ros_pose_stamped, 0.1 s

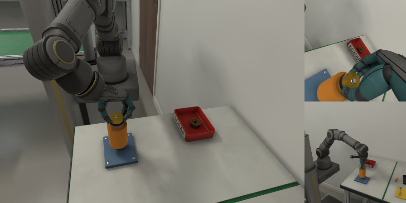R 88 -426 135, 0 0 -100, 93 38 0, 26, tips 13 20 104, 18 59 105, 3 59 105. Camera 116 -794 467, 14 78 -61, 99 -14 4
pose: {position: {x: 0.0881, y: -0.4264, z: 0.1345}, orientation: {x: 0.558, y: 0.830, z: 0.001, w: 0.000}}
gripper: {position: 0.0264}
thumb: {thumb_x: 0.0127, thumb_y: 0.0199, thumb_z: 0.1042}
index: {index_x: 0.0177, index_y: 0.0588, index_z: 0.1054}
middle: {middle_x: 0.0032, middle_y: 0.0590, middle_z: 0.1050}

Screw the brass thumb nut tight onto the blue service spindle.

pose: {position: {x: 0.0893, y: -0.4267, z: 0.1351}, orientation: {x: 0.688, y: 0.725, z: 0.001, w: 0.001}}
gripper: {position: 0.0117}
thumb: {thumb_x: 0.0144, thumb_y: 0.0397, thumb_z: 0.0984}
index: {index_x: 0.0167, index_y: 0.0444, index_z: 0.1014}
middle: {middle_x: 0.0040, middle_y: 0.0523, middle_z: 0.1030}
